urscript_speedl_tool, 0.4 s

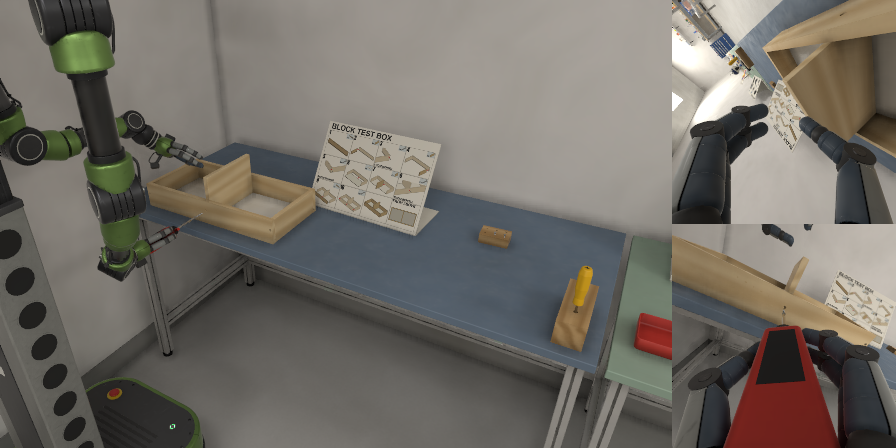R -527 856 1407, 52 5 85, 75 -50 -43, 35, tips 0 -26 144, 12 25 146, -12 26 146. L -455 703 1613, 91 36 -22, -9 68 73, 34, tips 0 26 146, 12 -25 147, -12 -25 147. Base. Camera 905, 0 50 86, 100 1 0

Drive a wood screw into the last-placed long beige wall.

speedl(in_tool([0.000, 0.000, 0.000, 0.00, 0.00, 0.00]), a=5) # right
rq_move(215) # right
set_thumb([0.000, 0.000, 0.000]) # right
set_index([0.000, 0.000, 0.000]) # right
set_middle([0.000, 0.000, 0.000]) # right
speedl(in_tool([-0.038, -0.013, 0.014, 0.07, -0.76, -1.03]), a=5) # left
rq_move(187) # left
set_thumb([0.000, 0.000, 0.000]) # left
set_index([0.000, 0.000, 0.000]) # left
set_middle([0.000, 0.000, 0.000]) # left
set_base([0.000, 0.000, 0.000])
